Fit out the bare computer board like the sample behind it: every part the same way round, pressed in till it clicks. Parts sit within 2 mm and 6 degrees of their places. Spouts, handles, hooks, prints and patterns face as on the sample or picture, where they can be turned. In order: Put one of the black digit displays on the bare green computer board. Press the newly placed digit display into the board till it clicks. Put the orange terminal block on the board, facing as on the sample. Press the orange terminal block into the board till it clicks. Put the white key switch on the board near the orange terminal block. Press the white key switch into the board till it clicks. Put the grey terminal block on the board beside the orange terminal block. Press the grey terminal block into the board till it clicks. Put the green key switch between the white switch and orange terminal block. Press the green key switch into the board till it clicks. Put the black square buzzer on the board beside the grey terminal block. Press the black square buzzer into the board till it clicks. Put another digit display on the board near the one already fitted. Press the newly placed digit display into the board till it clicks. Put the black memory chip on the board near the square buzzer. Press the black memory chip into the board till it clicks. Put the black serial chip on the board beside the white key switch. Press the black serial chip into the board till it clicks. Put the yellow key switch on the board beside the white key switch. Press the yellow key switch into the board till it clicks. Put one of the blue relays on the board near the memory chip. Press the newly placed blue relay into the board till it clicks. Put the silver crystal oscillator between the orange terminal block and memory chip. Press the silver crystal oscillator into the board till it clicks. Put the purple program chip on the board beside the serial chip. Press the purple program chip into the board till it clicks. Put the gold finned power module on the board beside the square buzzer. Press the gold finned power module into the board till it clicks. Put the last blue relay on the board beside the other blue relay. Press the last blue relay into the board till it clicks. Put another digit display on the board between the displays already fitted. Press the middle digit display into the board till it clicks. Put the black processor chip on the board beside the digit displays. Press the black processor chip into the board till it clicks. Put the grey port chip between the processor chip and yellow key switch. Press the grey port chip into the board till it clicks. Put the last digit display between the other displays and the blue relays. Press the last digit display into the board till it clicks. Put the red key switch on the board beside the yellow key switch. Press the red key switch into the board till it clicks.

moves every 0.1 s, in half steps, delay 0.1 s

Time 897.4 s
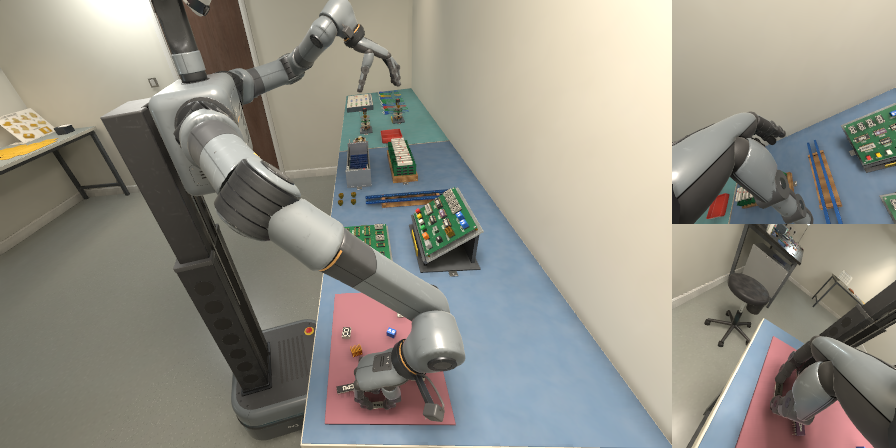C534 R501662326500600500403500523008t517528624i525561624m506544573r487540564e468550340 L527550505500600500403500477096t517513622i529394623m506393625r482393621e452537567

R499496502t501506499i500495499m500500497
R499486502m500500497r500501498
R500474506500498500500
R498458529500490500500
R497448558499480502500
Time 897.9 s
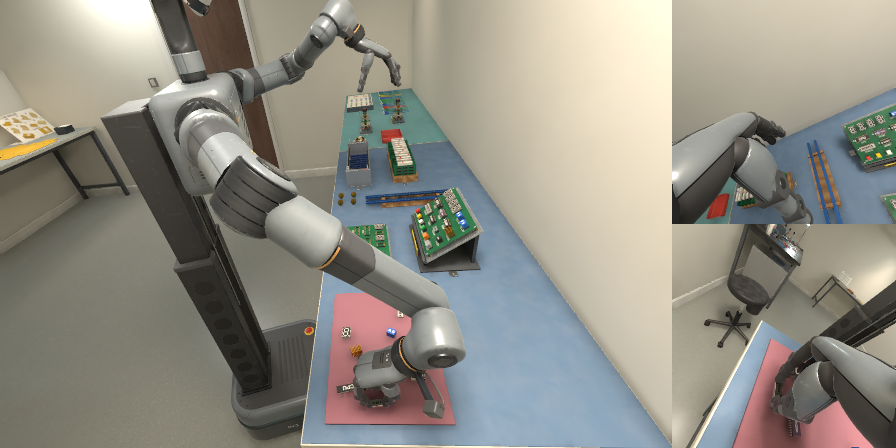C534 R501660326500600500403500522007t517529624i525562625m506544568r487541560e467548339 L527549505500600500403500477096t517513622i529394623m506393625r482393621e452537567

R495456592499468502500
R496470615500458500500
R494486625500454500500
R495496630500454500500e524510515
R495500630500454500500e539520522
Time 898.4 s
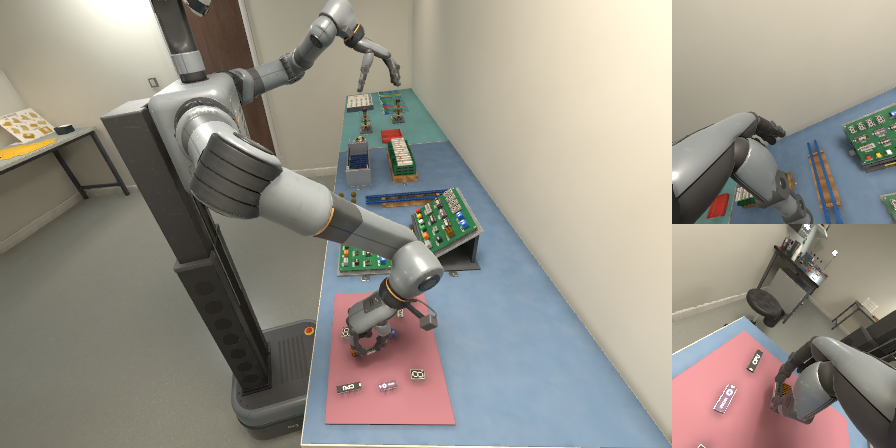C534 R500650348500600500400500495007t517529624i525562625m506544568r487541560e465540338 L526549505500600500403500477096t517513622i529394623m506393625r482393621e452537567

R496500628502454501500
R493502629502454501500
R495500630500454500500
R496500628500454500500
R496500628502454501500
